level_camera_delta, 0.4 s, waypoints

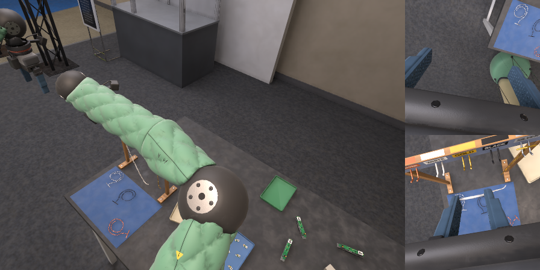R -264 554 635, 29 89 35, 78 0 -63, 34. L -579 499 770, 0 100 0, 81 0 -59, 110. Camera 962, 5 68 73, 100 -7 0

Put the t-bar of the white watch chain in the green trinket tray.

R632465405495499504495 L500500500500500500500
